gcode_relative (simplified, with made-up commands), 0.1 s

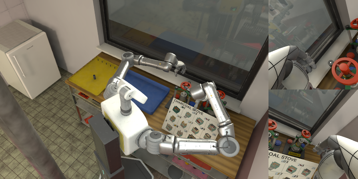R 533 -177 1254, 0 0 -100, 100 0 0, 104, tips 9 -10 133, 25 112 135, 6 113 135, -11 113 131. L 717 199 1141, 2 -2 -100, -100 2 -2, 50, tips 13 -18 134, 25 -84 136, 7 -84 136, -11 -44 71. Base. Camera -354 -675 2407, 39 55 -74, 82 -58 -1

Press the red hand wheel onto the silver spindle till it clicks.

T2 G91 G1 X-1.9 Y10.6 Z3.2 A0.0 B0.0 C0.0 S59.0
